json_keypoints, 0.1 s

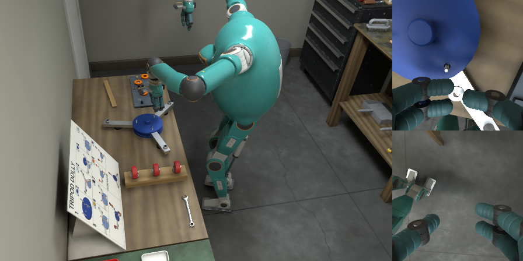R 307 -310 210, 0 0 -100, 47 -88 0, 40, tips 0 -29 145, 12 28 146, -12 28 146. L 362 299 75, 1 -3 -100, 55 -84 3, 8, tips 0 14 129, 12 -12 130, -12 -12 130. Base. Camera 46 1694 1187, 6 -75 -66, -99 -13 5
{"right": {"points": [306.8, -310.4, 330.1, 292.9, -283.5, 210.2, 320.9, -336.1, 210.0], "thumb": [0.0, -29.0, 145.3], "index": [11.5, 27.7, 146.5], "middle": [-11.5, 27.7, 146.3]}, "left": {"points": [360.9, 302.6, 194.4, 370.1, 287.6, 74.9, 354.6, 311.2, 74.1], "thumb": [0.0, 13.6, 129.4], "index": [11.5, -11.7, 130.1], "middle": [-11.5, -11.9, 130.3]}, "base": [0.0, 0.0, 0.000]}

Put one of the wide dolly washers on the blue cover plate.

{"right": {"points": [307.2, -310.5, 330.0, 293.3, -283.9, 210.1, 321.2, -336.3, 209.9], "thumb": [0.0, -29.1, 145.2], "index": [11.5, 27.5, 146.4], "middle": [-11.5, 28.3, 146.3]}, "left": {"points": [359.0, 313.2, 180.4, 366.1, 301.7, 60.8, 355.0, 318.3, 60.2], "thumb": [0.0, 10.6, 127.8], "index": [11.5, -9.3, 129.1], "middle": [-11.5, -9.3, 129.2]}}
